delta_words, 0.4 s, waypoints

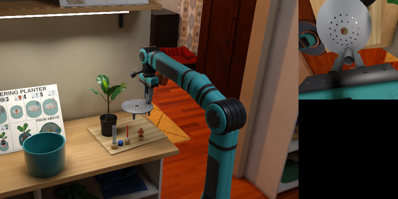R 23 698 1516, 0 100 1, -54 -1 84, 30. Camera 1779, 2 42 91, 100 -4 0

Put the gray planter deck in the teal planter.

R left 75 up 39 near 142 tipnear 1 cw 2 close 29
